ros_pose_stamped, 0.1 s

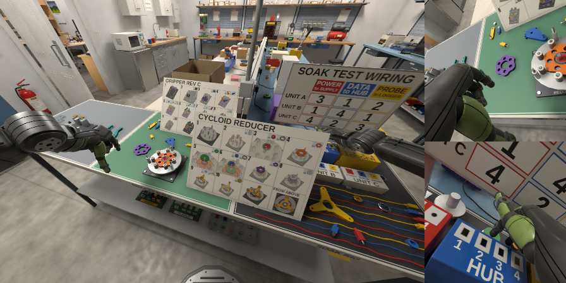R 600 -509 945, 29 2 -96, 91 -29 28, 0, tips 55 104 74, 21 74 125, 4 106 125, -13 74 122, -39 121 88. L 435 343 1033, 1 0 -100, -99 -14 -1, 57, tips 15 2 125, 15 -95 126, 6 -44 74, -10 -40 66, -21 -39 60. Base. Head 0 41. Camera 106 -1 1398, 75 0 -66, 0 -100 0
right_pose: {position: {x: 0.6001, y: -0.5092, z: 0.9454}, orientation: {x: 0.794, y: 0.589, z: 0.124, w: 0.083}}
right_gripper: {position: 0.0000}
right_thumb: {thumb_x: 0.0553, thumb_y: 0.1035, thumb_z: 0.0742}
right_index: {index_x: 0.0211, index_y: 0.0740, index_z: 0.1255}
right_middle: {middle_x: 0.0044, middle_y: 0.1064, middle_z: 0.1249}
right_ring: {ring_x: -0.0126, ring_y: 0.0745, ring_z: 0.1220}
right_little: {little_x: -0.0393, little_y: 0.1214, little_z: 0.0876}
left_pose: {position: {x: 0.4355, y: 0.3434, z: 1.0329}, orientation: {x: -0.755, y: 0.656, z: -0.002, w: 0.003}}
left_gripper: {position: 0.0567}
left_thumb: {thumb_x: 0.0149, thumb_y: 0.0021, thumb_z: 0.1245}
left_index: {index_x: 0.0151, index_y: -0.0955, index_z: 0.1256}
left_middle: {middle_x: 0.0061, middle_y: -0.0436, middle_z: 0.0745}
left_ring: {ring_x: -0.0097, ring_y: -0.0399, ring_z: 0.0659}
left_little: {little_x: -0.0211, little_y: -0.0393, little_z: 0.0596}
base: {forward: 0.0000, left: 0.0000, turn_left: 0.000}
head: {pan: 0.001, tilt: 0.721}

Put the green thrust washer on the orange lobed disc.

right_pose: {position: {x: 0.6003, y: -0.5092, z: 0.9388}, orientation: {x: 0.798, y: 0.590, z: 0.108, w: 0.060}}
right_thumb: {thumb_x: 0.0554, thumb_y: 0.1036, thumb_z: 0.0747}
right_index: {index_x: 0.0211, index_y: 0.0746, index_z: 0.1252}
right_ring: {ring_x: -0.0125, ring_y: 0.0743, ring_z: 0.1220}
right_little: {little_x: -0.0395, little_y: 0.1231, little_z: 0.0848}
left_pose: {position: {x: 0.4356, y: 0.3437, z: 1.0324}, orientation: {x: -0.755, y: 0.656, z: -0.001, w: 0.003}}
left_gripper: {position: 0.0563}
left_thumb: {thumb_x: 0.0150, thumb_y: 0.0021, thumb_z: 0.1245}
left_index: {index_x: 0.0149, index_y: -0.0958, index_z: 0.1259}
left_middle: {middle_x: 0.0061, middle_y: -0.0437, middle_z: 0.0746}
left_ring: {ring_x: -0.0097, ring_y: -0.0403, ring_z: 0.0654}
left_little: {little_x: -0.0206, little_y: -0.0394, little_z: 0.0588}
head: {pan: 0.003, tilt: 0.720}
